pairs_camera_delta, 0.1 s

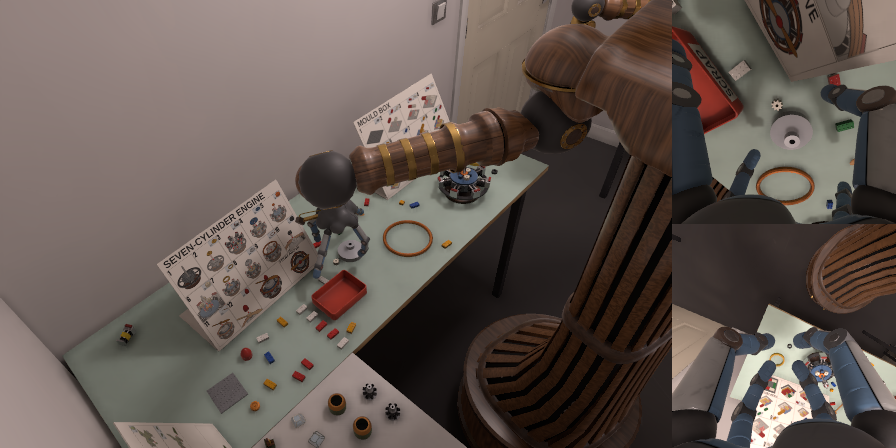R 721 -404 1546, 9 71 70, -90 36 -26, 43, tips 0 -32 179, 32 0 179, 0 31 179, -32 0 179. L 13 65 1516, 9 72 69, -88 -27 39, 130, tips 0 80 179, 146 0 158, 0 -70 179, -145 0 158. Base. Camera 1965, -9 -71 -70

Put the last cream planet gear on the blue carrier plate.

R: position x=+0 y=+0 z=+0 grip=-1 thumb thumb_x=+0 thumb_y=-1 thumb_z=+0 index index_x=+0 index_y=+0 index_z=+0 middle middle_x=+0 middle_y=+0 middle_z=+0 ring ring_x=+0 ring_y=+0 ring_z=+0 | L: position x=-3 y=+2 z=-3 rotation rx=+0.2 ry=+2.4 rz=+2.2 grip=-17 thumb thumb_x=+0 thumb_y=-8 thumb_z=+0 index index_x=+0 index_y=+0 index_z=+0 middle middle_x=+0 middle_y=+12 middle_z=+0 ring ring_x=+0 ring_y=+0 ring_z=+0 | base forward=+0 left=+0 turn_left=+0.0
